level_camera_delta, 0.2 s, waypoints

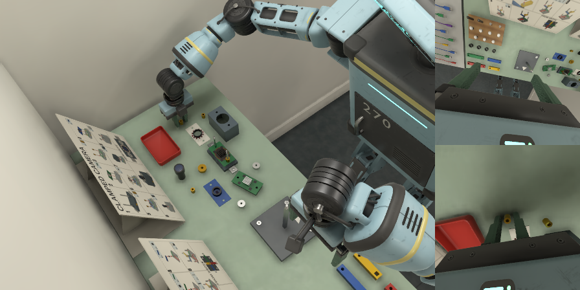R -245 1192 910, 0 100 0, 81 0 58, 26. L 120 803 305, 0 100 0, -58 0 81, 110. Base. Camera 1208, -8 83 55, 100 9 0

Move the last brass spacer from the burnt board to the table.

R501480499500500500500 L500500500 B500500500
